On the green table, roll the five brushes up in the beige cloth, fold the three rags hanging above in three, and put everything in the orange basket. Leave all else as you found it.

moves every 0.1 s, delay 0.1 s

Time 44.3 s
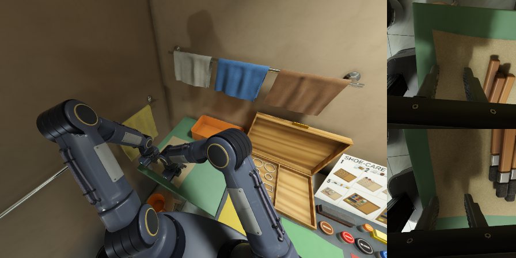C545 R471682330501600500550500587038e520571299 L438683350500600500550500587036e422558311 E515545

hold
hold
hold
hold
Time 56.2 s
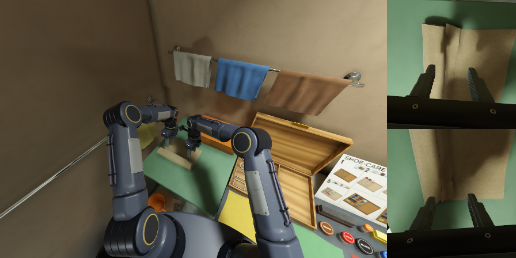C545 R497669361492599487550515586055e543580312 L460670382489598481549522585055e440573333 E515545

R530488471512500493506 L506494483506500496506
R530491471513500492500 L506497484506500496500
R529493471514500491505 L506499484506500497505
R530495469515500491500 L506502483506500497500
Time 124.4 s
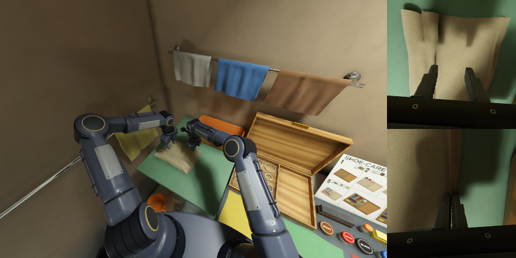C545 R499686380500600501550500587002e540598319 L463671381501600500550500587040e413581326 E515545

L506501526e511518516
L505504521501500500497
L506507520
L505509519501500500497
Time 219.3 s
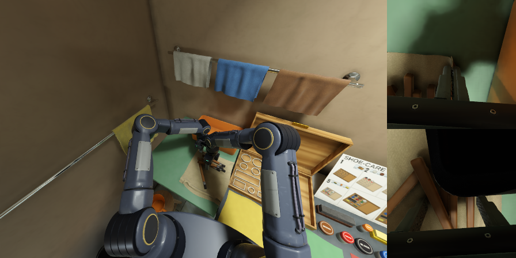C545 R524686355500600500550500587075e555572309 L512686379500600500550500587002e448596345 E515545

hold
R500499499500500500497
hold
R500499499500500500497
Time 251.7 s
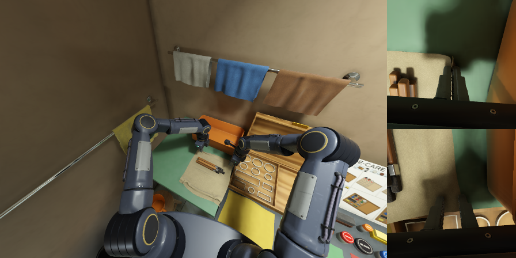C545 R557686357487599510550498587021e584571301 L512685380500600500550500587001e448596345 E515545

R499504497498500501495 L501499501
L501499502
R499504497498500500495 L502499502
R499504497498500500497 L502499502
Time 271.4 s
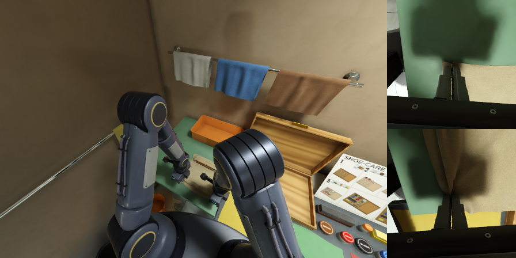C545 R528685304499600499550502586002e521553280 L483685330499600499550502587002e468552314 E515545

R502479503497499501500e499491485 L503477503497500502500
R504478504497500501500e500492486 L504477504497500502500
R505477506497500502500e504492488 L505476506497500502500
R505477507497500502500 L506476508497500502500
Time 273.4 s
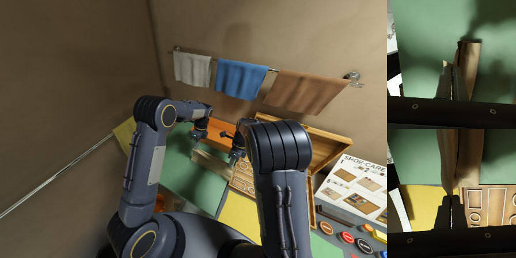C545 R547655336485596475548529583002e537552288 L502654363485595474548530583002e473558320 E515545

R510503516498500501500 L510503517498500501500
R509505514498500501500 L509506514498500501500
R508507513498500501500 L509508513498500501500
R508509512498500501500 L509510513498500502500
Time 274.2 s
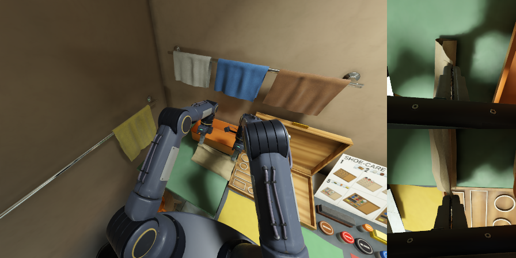C545 R554662349482593469546536581002e543565303 L510661376481593467546538580002e483576332 E515545

R507516510498500502500 L507518511499500501500
R505515508 L505516509499500501500
R504514506499500501500e502518512 L504514506499500501500
R502512504 L503513504
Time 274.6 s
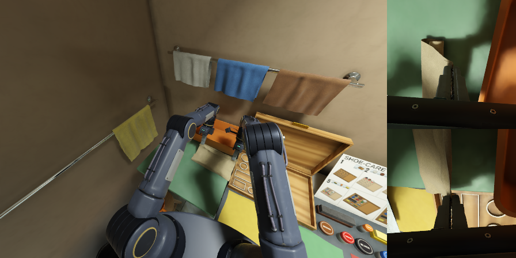C545 R557669353480592466545539580002e546573309 L513668381480592465546540579002e487588336 E515545

R502510502 L501511502499500500500
R501506500500500500500 L500506500
L500502499
hold
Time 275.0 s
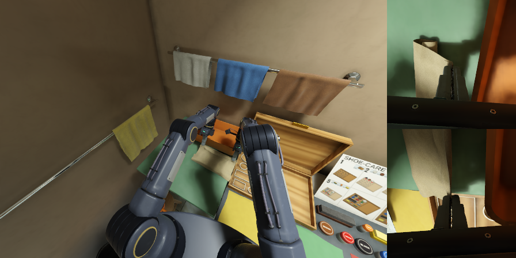C545 R558673354479592465545540579002e546577311 L514672382480591464546541579002e489595338 E515545

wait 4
R500499499500500500513 L500499499500500500513
R500500500
hold
R499500499
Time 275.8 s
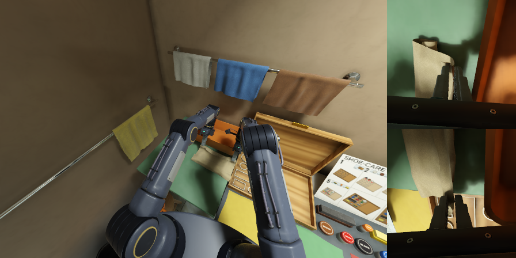C545 R558673354480592465545540579015e546577312 L514672382480591464546541579014e489595338 E515545

hold
hold
R501496500501500500505 L500495499501500500505
R502490502502500499500 L501488501503500499500
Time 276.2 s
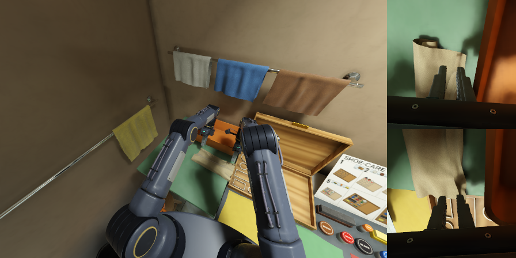C545 R558673354479592465545540579020e546578312 L514672382480591464546541579019e489595338 E515545

R504484502504500498505 L503482502504500498505
R504479502504500497500 L504480502504500498500
R505478501505500497500 L505484498505500497512
R506479499507500496500 L506491492507500496500
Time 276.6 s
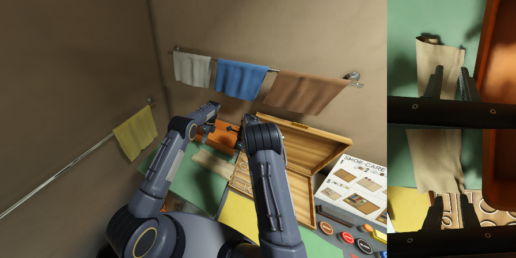C545 R559666356482594470547535581025e546573309 L516665383482593469547536581031e488590336 E515545

R506481496508500495503 L508496482508500495511
R506482493508500495500 L509498473508500495500
R507483492508500495500e493482482 L509498469508500495512e496463477
R508483492508500495500e493482482 L509498467508500495500
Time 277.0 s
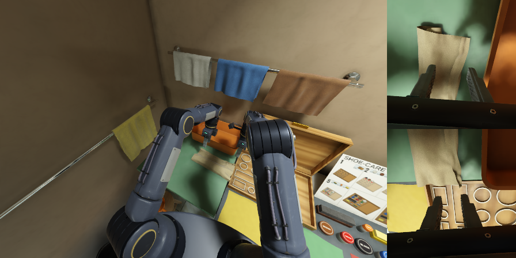C545 R562658354489598481549522585028e544564302 L519664375489597480549523584054e485575330 E515545

R507484492507500496500e495484482 L508500468508500496505
R505485492506500497500 L506503471507501496500
R505487492506500497503 L505509474505501497505
R504487491506500496500 L504514474505501497500
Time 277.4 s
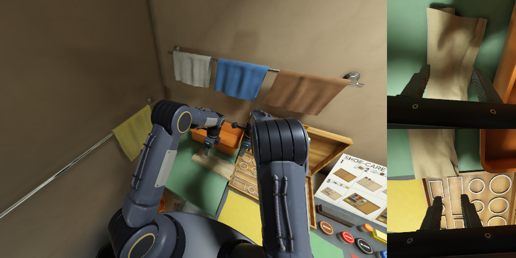C545 R565651351494599491549511586028e542556294 L522665363495599491550510586069e483562320 E515545

R504488490505500496500 L503518473505501497504
R502489489505500497500 L503520474505501497500
R502491491504500498500 L502518480504501497500
R501495495502500499500 L501509490
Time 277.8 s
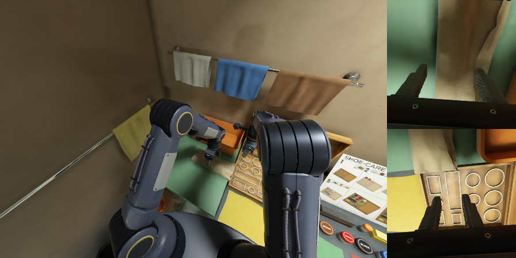C545 R566647348499600500550501587031e541550286 L524673352499600499552502585073e484558316 E515545

hold
hold
L499499499
hold
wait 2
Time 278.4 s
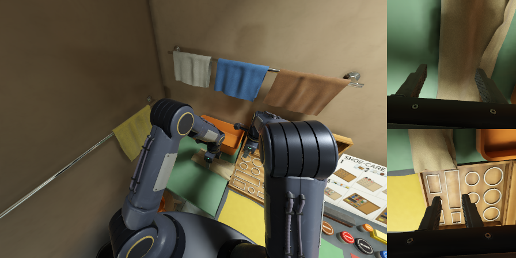C545 R567646347499600500550500587031e541548284 L524674351500600499552501585073e485558315 E515545

L500507499
L501514499
L501517500
L501516500
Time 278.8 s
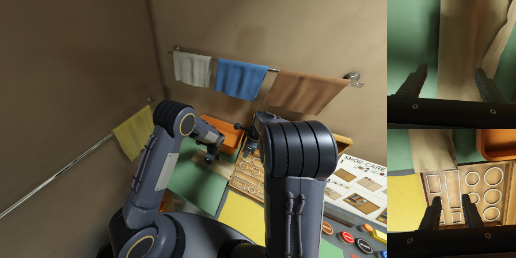C545 R566646347499600500550500587031e541548284 L524678351500600499552501585073e486560316 E515545

L500512500
L500508499
L499505499
L499505499
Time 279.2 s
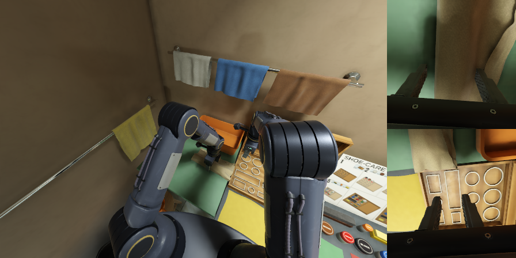C545 R566646347499600500550500587031e541548284 L525683351500600499552501585073e488563318 E515545

L500506499
L500505499
L500503499
hold
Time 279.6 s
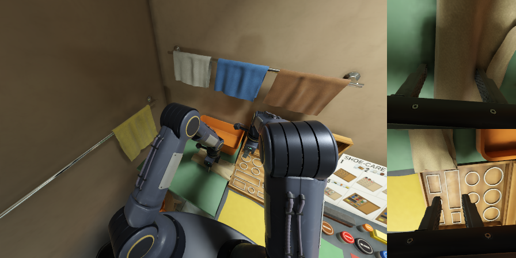C545 R566646347499600500550500587031e541548284 L525685351500600499552501585073e489564319 E515545

hold
L499499499500500500497
hold
hold
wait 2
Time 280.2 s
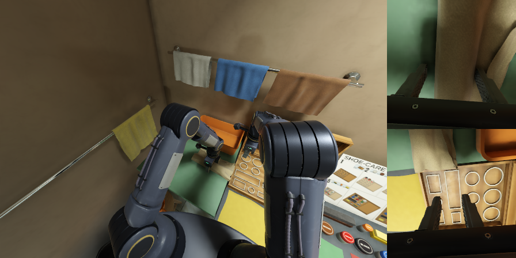C545 R566646347499600500550500587031e541548284 L524686351500600499552501585071e489565319 E515545

L500499499501500500497
hold
L499499499500500500497
L499499499
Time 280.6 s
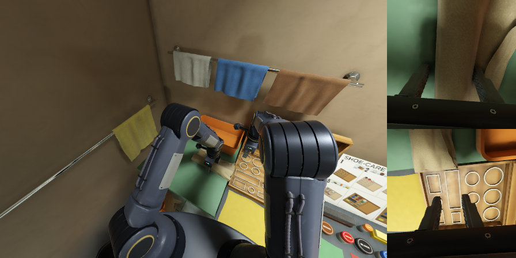C545 R566646347499600500550500587031e541548284 L524685351500600500552500585064e489564319 E515545

L499499499500500500496
hold
hold
L500500499500500500497
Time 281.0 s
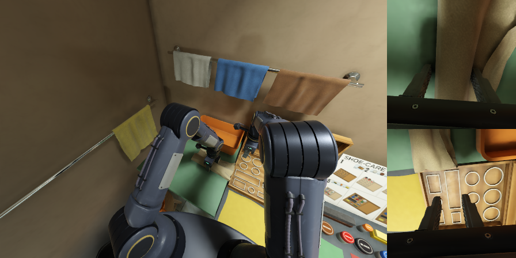C545 R566646347499600500550500587031e541548284 L524685351500600500552500585060e489564319 E515545

hold
L499499498500500500497
L499499498
L499499498500500500497
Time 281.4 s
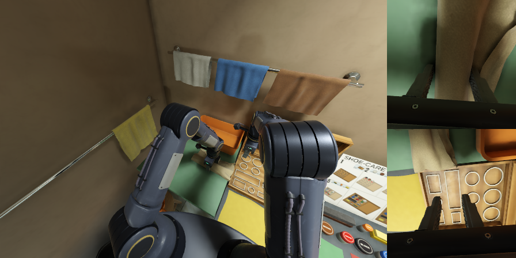C545 R566646347499600500550500587031e541548284 L524685351500600500552501585054e489564319 E515545

hold
L500500499500500500497
hold
L499499499500500500497
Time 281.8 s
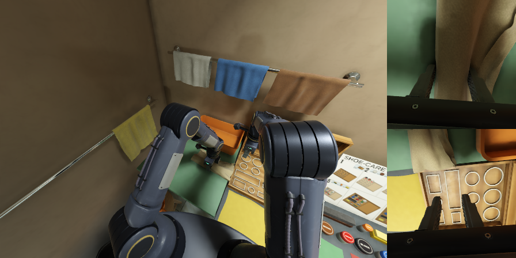C545 R566646347499600500550500587031e541548284 L524686351500600500552501585049e489564319 E515545

L499499499
hold
hold
L500499499500500500497
hold
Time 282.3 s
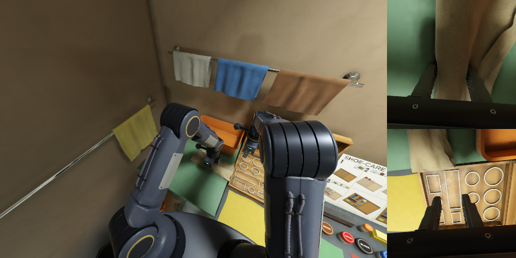C545 R566646347499600500550500587031e541548284 L524685351500600499552501585046e489564319 E515545

L499500499500500500497
L499500499
L499500499500500500497
hold
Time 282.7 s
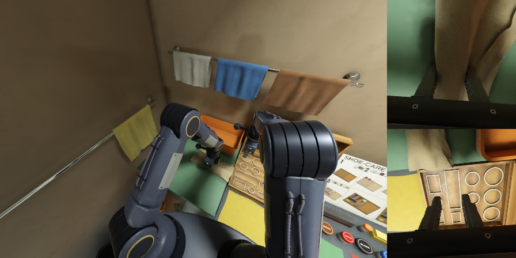C545 R566646347499600500550500587031e541548284 L524686351500600499552501585040e489564319 E515545

L500499499500500500497
hold
hold
hold
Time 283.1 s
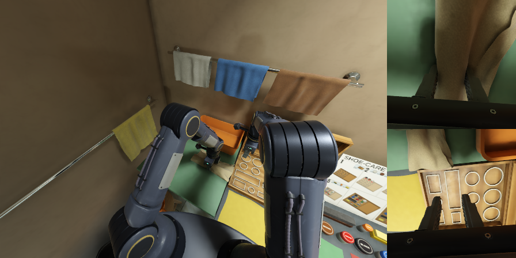C545 R566646347499600500550500587031e541548284 L524686351500600499552501585038e489564319 E515545

L499499499501500500497
hold
L500499499500500500497
hold
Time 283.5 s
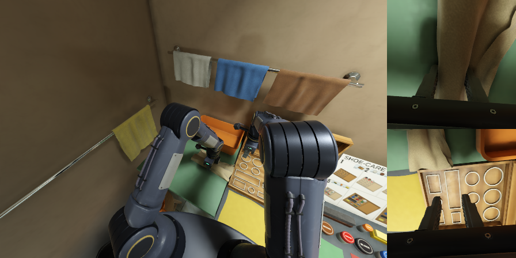C545 R566646347499600500550500587031e541548284 L524685350499600500552500585038e489564319 E515545

hold
hold
hold
hold
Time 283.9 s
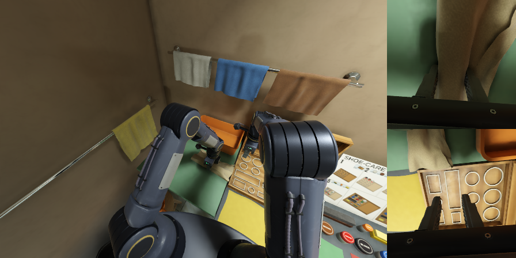C545 R566646347499600500550500587031e541548284 L524686351499600500552501585038e489564319 E515545

L499499499
hold
hold
hold
hold
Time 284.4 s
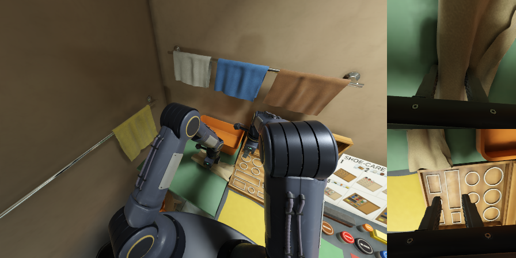C545 R566646347499600500550500587031e541548284 L524686350499600500552501585038e489564319 E515545

hold
hold
hold
hold
hold
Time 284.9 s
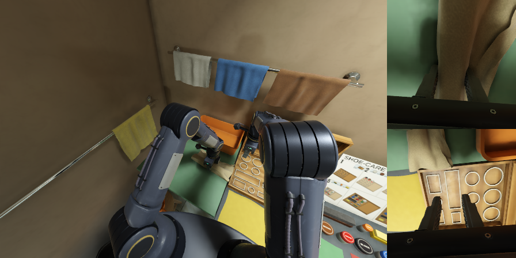C545 R566646347499600500550500587031e541548284 L524686350499600500552501585038e489564319 E515545

hold
L500497500
L500496500
L500494500
L500493500
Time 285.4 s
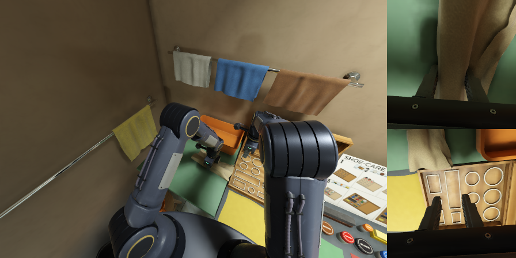C545 R566646347499600500550500587031e541548284 L524685351499600500552501585038e489564319 E515545

L500491500
L500490500
L500492499
L500496499
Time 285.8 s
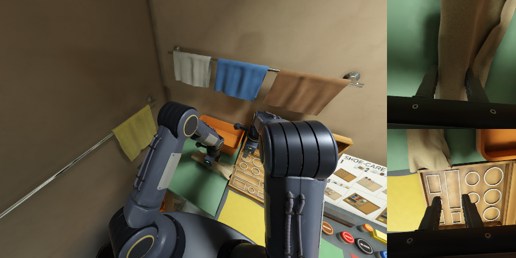C545 R566646347499600500550500587031e541548284 L524682351499600500552501585038e488562318 E515545

hold
hold
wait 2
L499492500501500499500
L498484502502500499500
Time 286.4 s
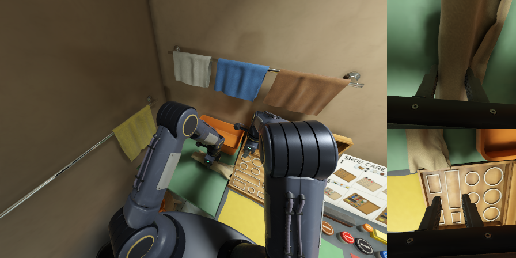C545 R566646347499600500550500587031e541548284 L524681351499600500552501585038e487562318 E515545

L497481502502500499500
L496482502502499499500
L495484503502499499500
L493485503503500498500
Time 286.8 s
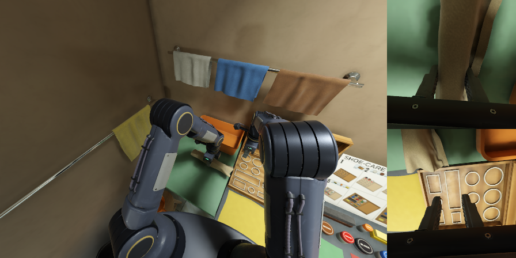C545 R566646347499600500550500587031e541548284 L523674352501600502552498586038e484558315 E515545

L490486504504500498500
L487486505505499497500
L483487504506499496500
L478488505506500496500
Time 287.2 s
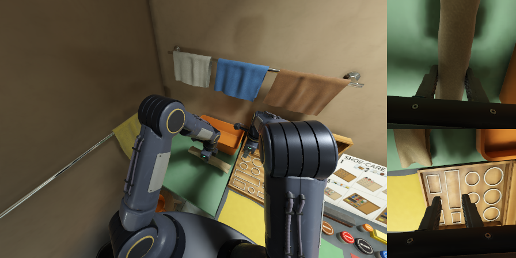C545 R566646347499600500550500587031e541548284 L519669354504600508551491586038e478553312 E515545

L472489506506500497500
L468489506506499497500e478488490
L465490506507499496500
L466491505506499496500
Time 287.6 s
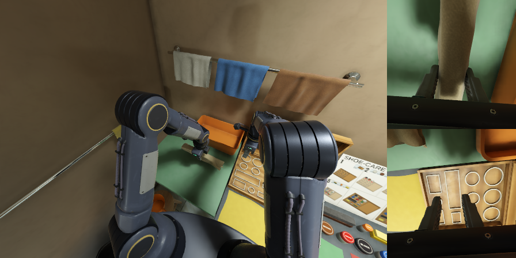C545 R567646347499600500550500587031e541549284 L508664357509598516550481585038e469548308 E515545

L477494503504500498500
L492497501
hold
hold
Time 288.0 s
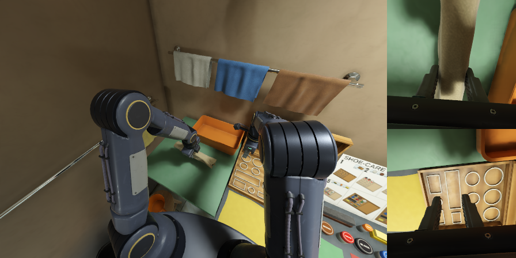C545 R567646347499600500550500587031e541549284 L499662359513597522549474584038e461545305 E515545

hold
hold
hold
hold
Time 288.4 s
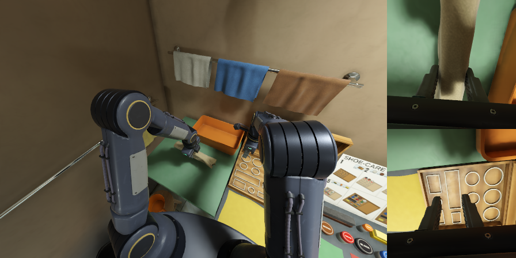C545 R567647347499600500550500587031e541549284 L499662359513597522549475584038e461545305 E515545

hold
hold
hold
hold
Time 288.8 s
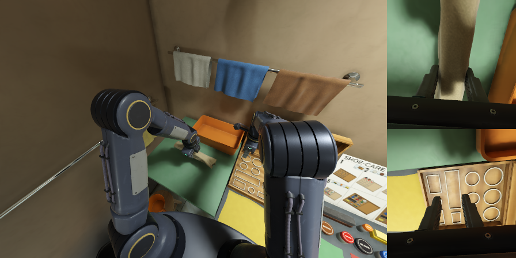C545 R567647347499600500550500587031e541549284 L499662359513597522549475584038e461545305 E515545

hold
hold
hold
hold
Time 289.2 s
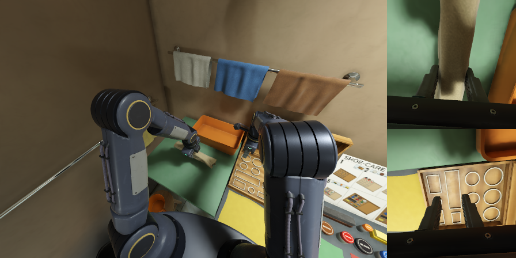C545 R567647347499600500550500587031e541549284 L499662359513597522549475584038e461545305 E515545

hold
hold
hold
hold
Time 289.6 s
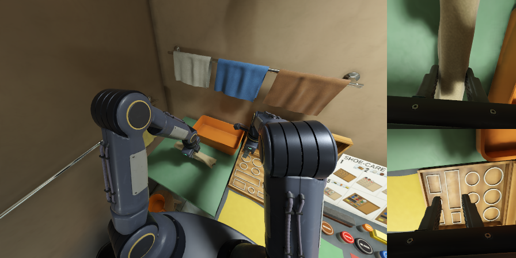C545 R567647347499600500550500587031e541549284 L499662359513597522549475584038e461545305 E515545

hold
hold
hold
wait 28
L484499501505500497500
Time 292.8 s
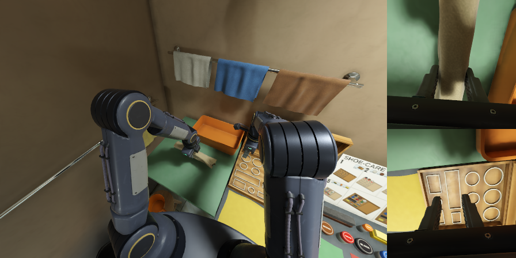C545 R567647347499600500550500587031e541549284 L499662359513597522549475584038e461545305 E515545

L469498503509500495500
L462498503511500494500
L463498504511499494500
R500500499 L466499504511500494500
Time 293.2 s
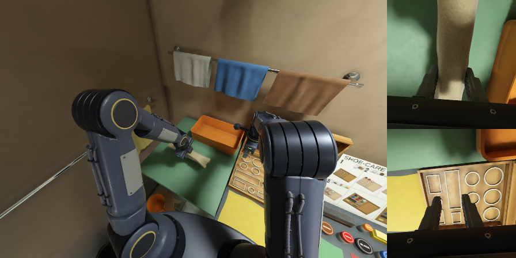C545 R567646347499600500550500587031e541549284 L489662360518593532547463580038e453544302 E515545

L467499503511500494500
L470498502511500494500
L472498502511500494500
L472501501511500493500
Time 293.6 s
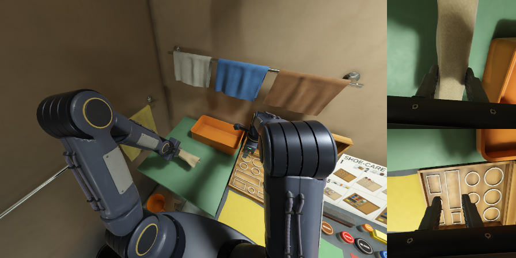C545 R567647347499600500550500587031e541549284 L475662362526585546542447573038e440544300 E515545

L472504501512500493497
L473507501512500493500e472515509
L475510500512500493497e475519514
L480512500512500492497
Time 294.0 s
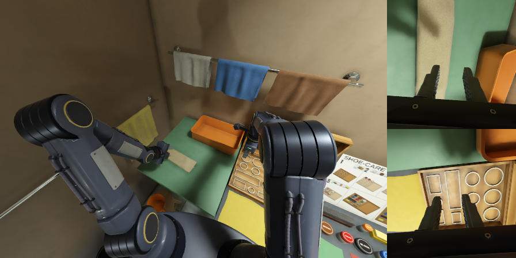C545 R567647347499600500550500587031e541549284 L463663363534573559537431563033e427548301 E515545

L488509499511500494497
L495504499506500497497
L499500499502500499497
L500499500501499500497
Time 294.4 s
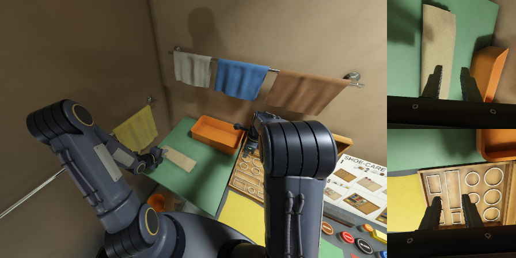C545 R567646347499600500550500587031e541549284 L457667363540561569531421553027e421556308 E515545

L501499499500499500497
L501499499500500500497
L500499499500500500497
L500499499500500500497
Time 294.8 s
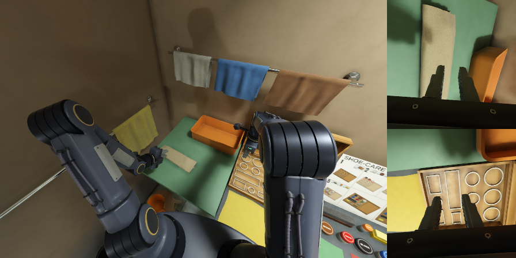C545 R567647347499600500550500587031e541549284 L457667363540560569530420552021e421556308 E515545

L501499499500500500497
L501499499500500500497
L501499499500500500497
L501499499500500500497
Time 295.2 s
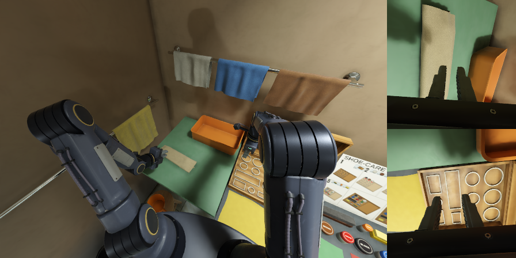C545 R567647347499600500550500587031e541549284 L457667363540560569530420552015e421556308 E515545

L500499499500500500497
L500499499500500500497
hold
L501499499501500500497
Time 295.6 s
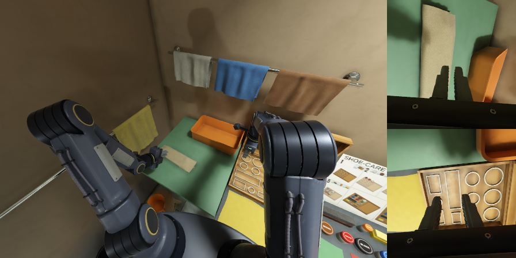C545 R567647347499600500550500587031e541549284 L457667363540560569530420553008e421556308 E515545

hold
L500499498500500500523
R487501499 L498499500496500502500
R467504499500501500500 L495498502492501505526
